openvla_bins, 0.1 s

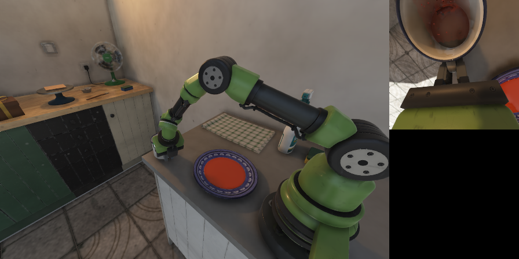R -102 95 565, -16 64 75, 88 -25 40, 13. Camera 429, 0 -85 -53

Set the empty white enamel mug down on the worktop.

128 128 128 128 128 128 1
